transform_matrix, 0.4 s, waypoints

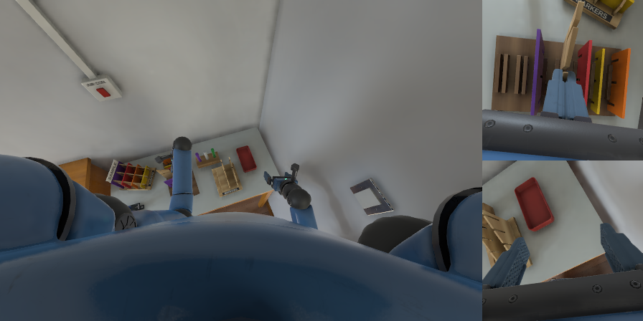R 377 -143 203, 66 19 -73, 10 -98 -16, 94. L 399 387 131, -18 46 -87, 93 38 1, 4. Base. Camera 93 5 924, 44 3 -90, 7 -100 0
right matrix: 0.745 0.105 0.659 0.377 -0.031 -0.981 0.190 -0.143 0.667 -0.162 -0.727 0.203; gripper: 0.094
left matrix: -0.332 0.925 -0.183 0.399 0.803 0.379 0.459 0.387 0.494 0.005 -0.869 0.131; gripper: 0.004
base: 0.000 0.000 0.000

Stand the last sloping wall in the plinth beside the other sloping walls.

right matrix: 0.744 0.105 0.659 0.376 -0.031 -0.981 0.191 -0.143 0.667 -0.163 -0.727 0.203
left matrix: -0.039 0.999 -0.018 0.398 0.864 0.043 0.501 0.337 0.502 0.004 -0.865 0.187; gripper: 0.000
